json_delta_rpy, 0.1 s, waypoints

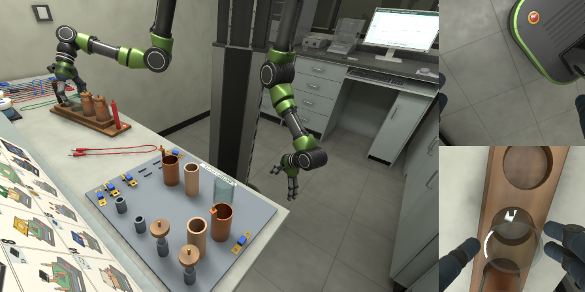R 310 -597 938, -1 -1 -100, -98 -18 1, 64, tips 0 -41 146, 12 40 147, -12 40 147. L 166 315 674, -11 -10 -99, -69 -71 15, 126, tips 0 75 145, 12 -74 147, -12 -74 147. Base. Camera 942 280 1337, -79 -27 -56, -36 93 6

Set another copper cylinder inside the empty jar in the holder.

{"right": {"position": {"x": 0.4, "y": 0.2, "z": 8.2}, "rotation": {"roll": 0.2, "pitch": -0.5, "yaw": 0.0}, "grip": 0.52, "thumb": {"thumb_x": 0.0, "thumb_y": -0.9, "thumb_z": 0.0}, "index": {"index_x": 0.0, "index_y": 0.9, "index_z": 0.0}, "middle": {"middle_x": 0.0, "middle_y": 1.1, "middle_z": 0.0}}, "left": {"position": {"x": -0.2, "y": 0.2, "z": 0.0}, "rotation": {"roll": -0.1, "pitch": -0.2, "yaw": 0.0}}, "base": {"forward": -0.4, "left": 0.1, "turn_left": 0.0}}
